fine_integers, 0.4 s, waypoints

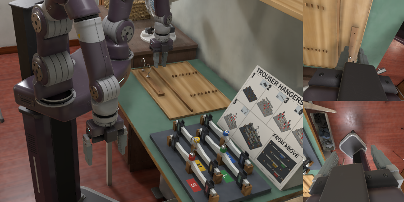R 310 -278 212, 0 0 -100, -52 -85 0, 94. L 138 437 156, 1 -1 -100, -64 -77 0, 28. Base. Camera 780 -980 931, -36 76 -53, 89 46 6
30990,-27769,21151,-30211,8518,79,9400,13821,43725,15650,29485,-10691,221,2819,0,0,0

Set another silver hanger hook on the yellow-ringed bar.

30947,-27740,21175,-30221,8520,72,9400,4388,51320,12244,29559,-10532,20,2819,-17,10,1
